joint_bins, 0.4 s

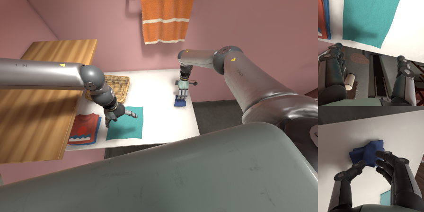R joints 77 22 -122 45 -69 28 -50, 552 -297 71, -31 8 -95, -92 24 32, 22, tips 0 -21 145, 23 19 146, 0 19 146, -23 19 146. L joints 99 31 -114 126 -70 -5 -88, 392 128 228, 0 0 -100, 0 -100 0, 126, tips 0 76 145, 23 -74 147, 0 -74 147, -23 -74 147. Torso joints 890. Base. Camera 121 -14 798, 47 -11 -88, -24 -97 0

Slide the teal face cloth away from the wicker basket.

144 182 167 226 135 46 165 44 128 128 128 128 128 128 128 128 128 128 128 128 128 129 128 128 128 128 127 255 128 128 128 128 128 128 128 128 128 128 128 128 128 128 128 128
